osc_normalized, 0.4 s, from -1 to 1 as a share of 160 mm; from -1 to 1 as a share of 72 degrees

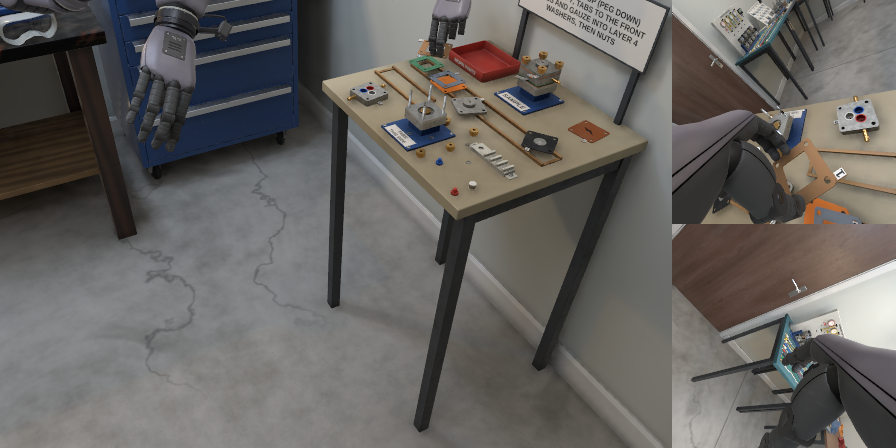R 339 -367 261, -13 -48 -87, 90 -42 10, 96, tips 15 -12 123, 26 105 124, 5 106 125, -16 106 122, -40 102 103. L 291 400 130, 2 6 -100, -43 90 4, 52, tips 15 -14 124, 24 -81 125, 5 -83 125, -12 -42 56, -28 -39 52. Base. Camera 1108 -761 797, -52 53 -66, 70 72 3

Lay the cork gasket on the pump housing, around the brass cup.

[0.000, 0.000, 0.000, 0.000, 0.000, 0.000, -1.00, 0.000, 0.000, 0.000, 0.000, 0.000, 0.000, 0.000, 0.000, 0.000, 0.000, 0.000, 0.000, 0.000, 0.000, 0.000, 0.299, -0.432, 0.044, -0.028, -0.002, 0.342, 0.22, 0.000, 0.000, 0.000, 0.000, 0.000, 0.000, 0.000, 0.000, 0.000, -0.001, -0.006, -0.005, -0.002, -0.007, -0.004, 0.000, 0.000, 0.000]
